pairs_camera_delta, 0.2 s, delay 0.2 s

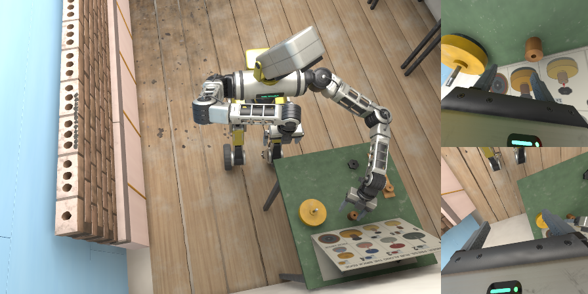R 232 -21 1132, 3 38 92, 100 -7 -1, 110. L 565 289 1286, -20 74 64, 88 42 -21, 70. Base. Camera 1401, -3 -38 -92

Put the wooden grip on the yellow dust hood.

L: position x=+36 y=+4 z=+2 rotation rx=-9.7 ry=-8.4 rz=-9.2 | base forward=+0 left=+0 turn_left=+0.0
